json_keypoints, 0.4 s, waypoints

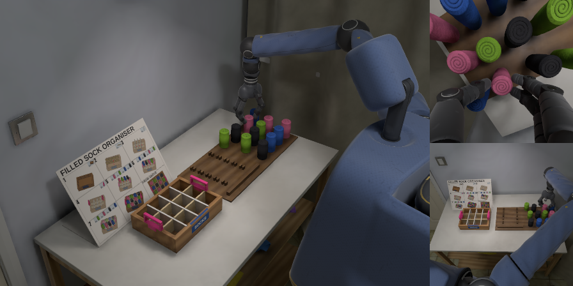R 928 -451 874, -1 0 -100, 30 95 0, 39, tips 0 -32 177, 15 30 178, -15 29 179. Base. Camera -331 873 1960, 62 -55 -56, -66 -75 0
{"arm": {"points": [928.9, -451.2, 994.2, 919.2, -478.8, 874.1, 937.0, -422.8, 874.2], "thumb": [0.0, -32.0, 177.1], "index": [15.2, 29.6, 178.3], "middle": [-15.2, 28.9, 178.7]}, "base": [0.0, 0.0, 0.000]}

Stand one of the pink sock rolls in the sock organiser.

{"arm": {"points": [929.7, -451.4, 999.7, 922.5, -471.3, 879.7, 935.4, -430.7, 879.8], "thumb": [0.0, -26.0, 175.3], "index": [15.2, 28.0, 177.3], "middle": [-15.2, 24.9, 176.7]}}
